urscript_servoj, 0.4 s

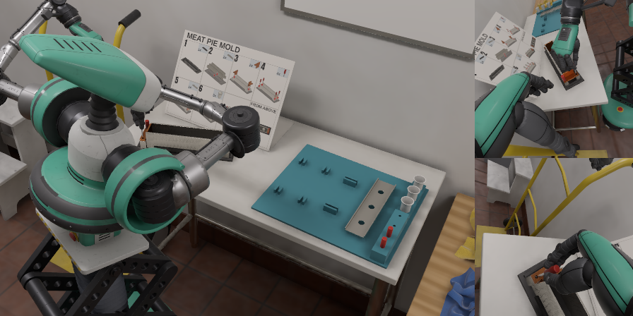R joints 105 -3 -90 104 71 -57 40, 293 255 101, 3 3 -100, 26 96 3, 5, tips 15 35 125, 24 53 125, 7 58 126, -10 42 60, -22 40 54. L joints 107 117 -70 105 134 -105 -43, 245 461 229, -19 -15 -97, -62 78 0, 96, tips 15 12 123, 21 -106 124, 4 -106 125, -13 -107 122, -28 -104 102. Torso joints 215. Base. Camera -377 -1020 1105, 50 59 -63, 77 -63 2
servoj([1.8314, -0.0514, -1.5696, 1.8234, 1.2382, -0.9974, 0.6966]) # right
rq_move(241) # right
set_thumb([0.015, 0.035, 0.125]) # right
set_index([0.024, 0.053, 0.125]) # right
set_middle([0.007, 0.058, 0.126]) # right
set_ring([-0.010, 0.042, 0.060]) # right
set_little([-0.022, 0.040, 0.054]) # right
servoj([1.8668, 2.0422, -1.2261, 1.8368, 2.3383, -1.8319, -0.7577]) # left
rq_move(0) # left
set_thumb([0.015, 0.012, 0.123]) # left
set_index([0.021, -0.106, 0.124]) # left
set_middle([0.004, -0.106, 0.125]) # left
set_ring([-0.013, -0.107, 0.122]) # left
set_little([-0.028, -0.104, 0.102]) # left
set_torso([0.215])
set_base([0.000, 0.000, 0.0000])

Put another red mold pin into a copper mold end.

servoj([1.8217, -0.0391, -1.5859, 1.8501, 1.1904, -0.9807, 0.7232]) # right
rq_move(255) # right
set_thumb([0.015, 0.040, 0.123]) # right
set_index([0.023, 0.052, 0.125]) # right
set_middle([0.006, 0.053, 0.124]) # right
set_little([-0.021, 0.040, 0.054]) # right
set_base([0.000, 0.000, -0.0001])
